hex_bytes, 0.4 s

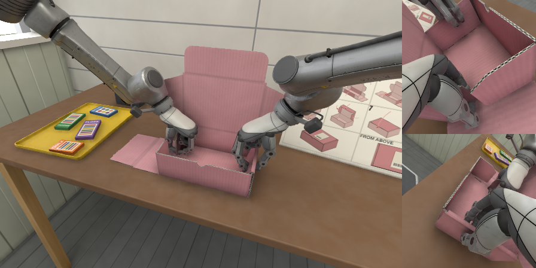R 145 354 430, 10 100 -3, -95 10 31, 13, tips 17 41 132, 26 69 135, 6 70 135, -11 47 61. L -48 410 545, -5 100 2, -98 -5 21, 0, tips 17 -32 119, 21 -47 119, 7 -48 68, -11 -48 60. Base. Camera 411, 2 52 85, 100 -3 0

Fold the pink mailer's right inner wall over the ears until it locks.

8027E87F67128017F6FFF7F47F7800800800800800800800800800800800800800800800800FFF81B73C7AF8328AD7768017FD80E7FF809805800800800
